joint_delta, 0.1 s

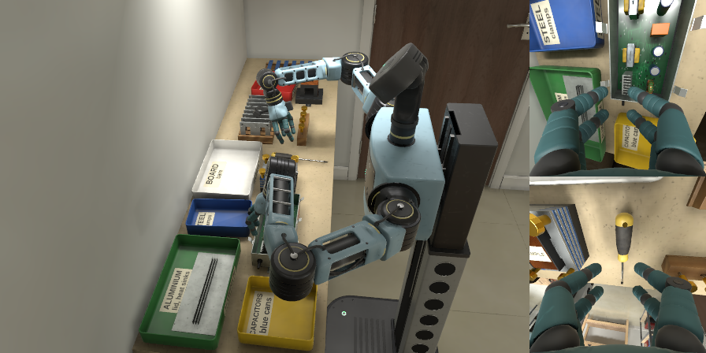R joints 107 75 -107 98 -71 103 -68, 389 -378 115, -32 14 -94, -1 -99 -14, 42, tips 19 -29 131, 19 30 132, -19 29 131, -19 -29 131. L joints 92 43 -86 127 -99 92 -96, 404 104 125, 24 0 -97, -97 0 -24, 25, tips 19 21 131, 19 -21 131, -19 -21 131, -19 21 131. Torso joints 641. Base. Camera 225 1000 1069, 14 -76 -64, -99 -15 -5

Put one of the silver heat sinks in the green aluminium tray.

R500500500500500500500501t500500500i500500500m500501500r500500500 L496499496500494496501499t500499500i500500500m500500500r500499500
